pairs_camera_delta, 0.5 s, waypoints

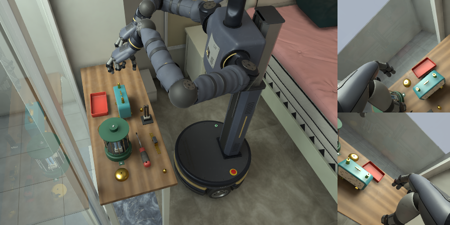R -194 -311 1397, -1 64 77, -94 25 -22, 76, tips 15 2 125, 24 93 126, 6 93 125, -10 40 66, -21 39 59. L -192 -185 1194, -1 64 76, 99 -10 11, 76, tips 15 -2 125, 24 -93 126, 6 -93 125, -10 -40 66, -21 -39 59. Base. Camera 1124, 1 -64 -77

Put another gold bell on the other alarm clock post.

R: position x=-68 y=+164 z=-68 rotation rx=+0.2 ry=-7.5 rz=-9.1 grip=+3 thumb thumb_x=+0 thumb_y=-2 thumb_z=+0 index index_x=+0 index_y=-1 index_z=+0 middle middle_x=+0 middle_y=+0 middle_z=+0 ring ring_x=+0 ring_y=+0 ring_z=+0 little little_x=+0 little_y=+0 little_z=+0 | L: position x=-7 y=+183 z=-55 rotation rx=+0.0 ry=+2.0 rz=+2.1 grip=+2 thumb thumb_x=+0 thumb_y=+2 thumb_z=+0 index index_x=+0 index_y=+1 index_z=+0 middle middle_x=+0 middle_y=+0 middle_z=+0 ring ring_x=+0 ring_y=+0 ring_z=+1 little little_x=+1 little_y=+0 little_z=+0 | base forward=+0 left=+0 turn_left=+0.0
